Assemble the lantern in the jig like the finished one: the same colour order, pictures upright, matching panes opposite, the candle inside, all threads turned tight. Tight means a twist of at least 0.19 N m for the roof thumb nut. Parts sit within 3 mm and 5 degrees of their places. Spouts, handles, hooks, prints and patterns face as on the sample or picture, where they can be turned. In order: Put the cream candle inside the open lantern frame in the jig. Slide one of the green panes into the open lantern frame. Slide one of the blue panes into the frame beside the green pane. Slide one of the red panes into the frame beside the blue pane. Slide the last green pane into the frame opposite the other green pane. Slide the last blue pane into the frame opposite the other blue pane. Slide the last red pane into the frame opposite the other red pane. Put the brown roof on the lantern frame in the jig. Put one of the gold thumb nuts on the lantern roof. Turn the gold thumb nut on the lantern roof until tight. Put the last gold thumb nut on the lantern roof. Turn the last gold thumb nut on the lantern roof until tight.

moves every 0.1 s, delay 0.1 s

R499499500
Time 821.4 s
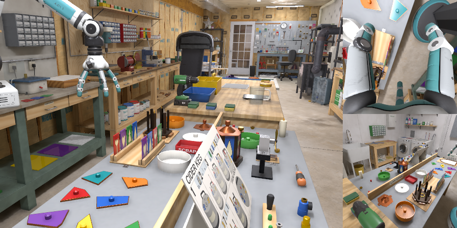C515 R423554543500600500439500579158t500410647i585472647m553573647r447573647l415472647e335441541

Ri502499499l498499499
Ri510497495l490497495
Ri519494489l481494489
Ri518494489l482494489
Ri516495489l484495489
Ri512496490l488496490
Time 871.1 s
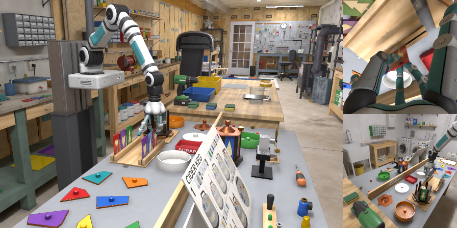C515 R482609577500600501596500470013t500486646i612464630m509511647r492512647l388463630e433470624

R499504500t500505500m496496499r504495499
Rm496496500r504495500
Rt500505500r504495502
Rt500499500m495495502r503496501
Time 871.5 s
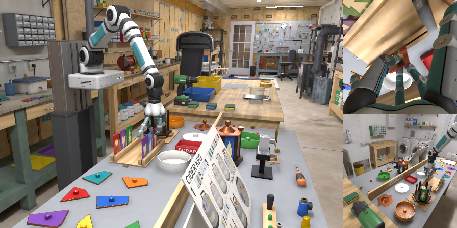C515 R482611576500600500596500470004t500490647i612464630m507508648r494508648l388463630e433472623

Rt500505497i501500499m496496496r505495495l501500500
Rt500510494i498501502m493492493r507491491l504501503
R499497501t500515491i495502505m491490488r510489488l506502505
R499493500t500513492i493502506r509489490l506502505
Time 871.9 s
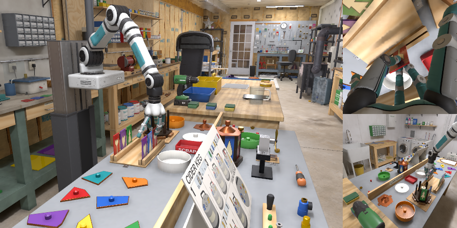C515 R482610577500600500596500470002t500491646i610465632m506507648r494507648l391464632e433471623

R499484500t500513493i492502506m491489491r510488491l506502505
R499475501t500512493i493502505l506502505
R499463501l506502504
R499454501500500501500i495502504l506502504
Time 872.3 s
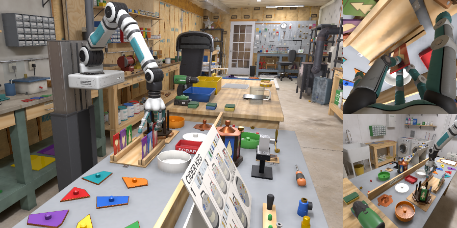C515 R482603577501600500596500470002t500492646i601467639m506507647r494507648l397466637e431468625

R500449500i494502504l506502504
R500450501i495502503l506502504
R499455504500497500500i499500500l507502504
R498461509500493500500i499500500l506502503
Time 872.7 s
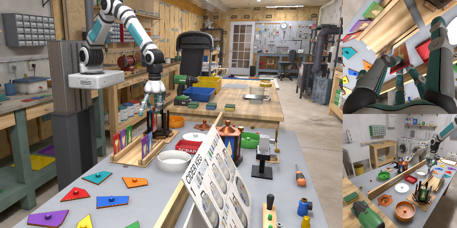C515 R482581577500600500596500471002t500492646i595469643m506507647r494507648l404468642e424458632

R497467516500488500500i498501501l505502502
R496472522500484500500i496501502l504502502
R495479526500483500500
R495485527500484500500i497501502
